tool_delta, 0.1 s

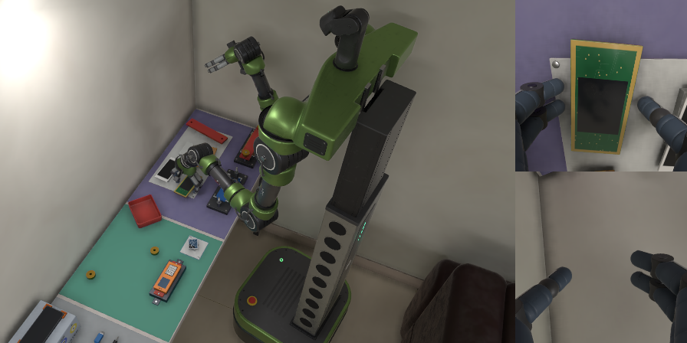R -81 1218 1576, -69 67 27, -49 -16 -85, 58, tips 0 -38 146, 12 37 147, -12 37 147. L -177 1619 1292, 1 100 -1, -89 1 46, 72, tips 0 45 145, 12 -44 146, -12 -44 147. Base. Camera 2445, 5 76 65, 100 -7 0

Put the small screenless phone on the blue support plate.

R500500500500500500499t500500500i500500500m500500500 L500500500500500500482t500490500i500511500m500510500 B500500500
